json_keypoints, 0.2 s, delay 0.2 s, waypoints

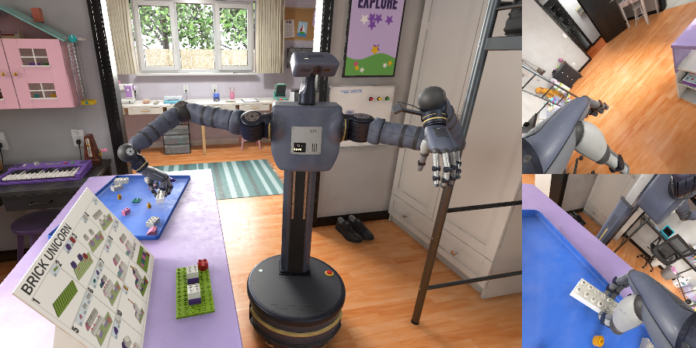R 175 -616 55, 0 0 -100, -28 96 0, 26, tips 15 27 124, 23 67 125, 7 67 125, -10 40 59, -21 40 54. L 525 308 303, 0 0 -100, -100 0 0, 96, tips 15 12 123, 21 -106 124, 4 -106 125, -13 -107 122, -28 -104 102. Base. Camera 1350 -124 614, -93 -5 -36, -5 100 0
{"right": {"points": [174.8, -615.8, 174.8, 181.8, -638.0, 54.9, 168.9, -594.3, 54.7], "thumb": [15.1, 26.8, 124.3], "index": [23.4, 67.3, 125.3], "middle": [6.9, 67.3, 125.0], "ring": [-9.6, 39.7, 59.5], "little": [-21.2, 40.1, 53.8]}, "left": {"points": [525.5, 308.5, 422.7, 467.5, 308.5, 302.7, 583.5, 308.5, 302.6], "thumb": [15.1, 12.0, 123.1], "index": [21.1, -105.7, 124.2], "middle": [4.0, -106.2, 125.3], "ring": [-12.5, -106.9, 121.5], "little": [-28.1, -104.4, 102.2]}, "base": [0.0, 0.0, 0.000]}

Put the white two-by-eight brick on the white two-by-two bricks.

{"right": {"points": [175.3, -615.5, 182.5, 180.1, -630.4, 62.5, 171.6, -601.0, 62.5], "thumb": [18.1, 57.0, 112.7], "index": [21.4, 50.9, 120.2], "middle": [6.0, 52.3, 119.1], "ring": [-9.6, 40.7, 56.9], "little": [-21.3, 41.4, 51.7]}, "left": {"points": [525.3, 309.2, 422.5, 467.3, 309.1, 302.5, 583.3, 309.1, 302.5]}, "base": [0.0, -0.1, 0.001]}
